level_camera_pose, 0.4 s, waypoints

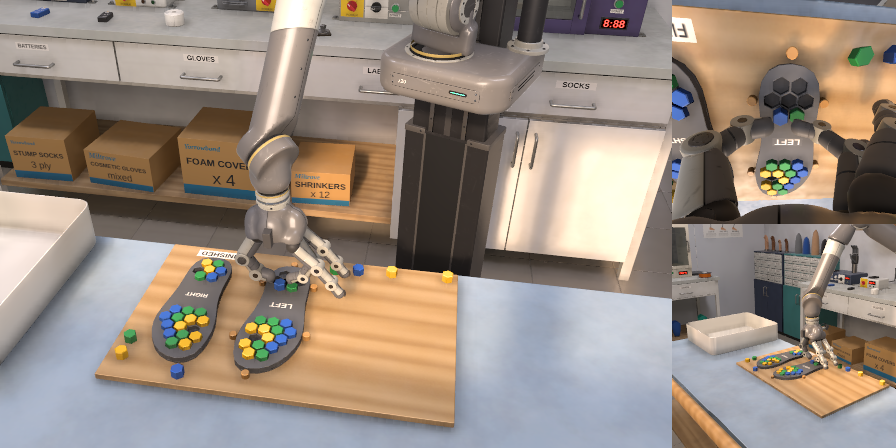R -95 813 1009, 5 100 -1, 99 -5 -16, 20, tips 0 -25 158, 30 116 163, 0 19 160, -30 116 163. Base. Camera 862, 1 56 83, 100 -1 0
R476703502505600499599495484020t500500500i500500500m500500500r500500500 B500500500

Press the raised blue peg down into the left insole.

R481704502510600499598490484021t500501500i500508493m500502500r500508494
